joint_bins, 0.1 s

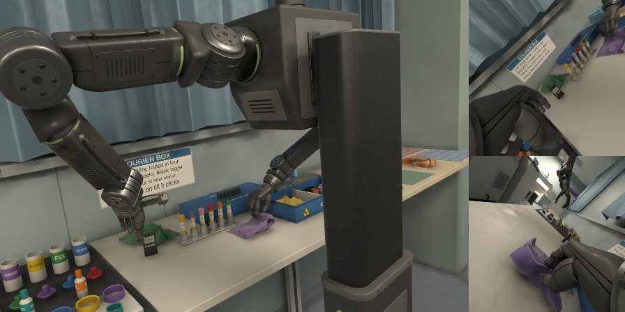R joints 36 51 -84 86 128 -32 -99, 373 -150 35, 1 24 -97, 6 97 24, 0, tips 13 36 102, 17 50 105, 3 49 104, -10 44 103, -23 46 92. L joints -40 95 -22 127 -46 -24 115, 319 309 147, 16 -8 -98, -90 41 -18, 45, tips 12 -10 104, 18 -68 105, 3 -68 105, -11 -69 102, -23 -71 92. Torso joints 882. Base. Camera -464 632 473, 76 -63 -19, -65 -75 -10

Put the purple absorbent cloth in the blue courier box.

132 131 125 132 124 129 135 0 128 128 128 128 128 128 128 128 128 128 128 128 128 128 128 128 128 128 128 128 128 128 144 128 128 128 128 128 128 128 128 128 128 128 128 128 128 128 128 128 128 128
